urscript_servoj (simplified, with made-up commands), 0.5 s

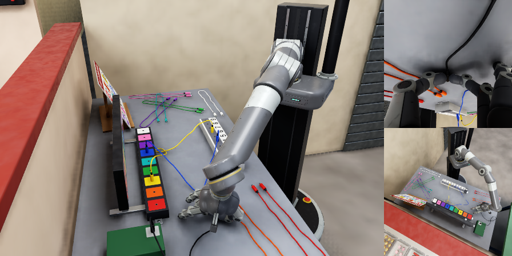R joints -16 77 -24 45 -17 99 45, 704 30 810, -34 -22 -91, 29 -95 12, 4, tips 0 -15 158, 30 108 170, 0 12 160, -30 100 174. Torso joints 779. Base. Camera 1370 367 1535, -74 -47 -48, -53 85 -1
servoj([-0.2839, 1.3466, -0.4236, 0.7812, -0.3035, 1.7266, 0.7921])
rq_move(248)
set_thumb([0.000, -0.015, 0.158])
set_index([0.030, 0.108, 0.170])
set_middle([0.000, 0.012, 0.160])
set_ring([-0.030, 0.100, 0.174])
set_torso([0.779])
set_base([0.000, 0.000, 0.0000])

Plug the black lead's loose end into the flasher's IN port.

servoj([-0.2931, 1.2631, -0.4348, 0.8210, -0.3372, 1.7927, 0.7417])
rq_move(255)
set_thumb([0.000, 0.004, 0.144])
set_index([0.030, 0.099, 0.175])
set_middle([0.000, -0.016, 0.139])
set_ring([-0.030, 0.097, 0.176])
set_base([0.000, 0.000, 0.0001])
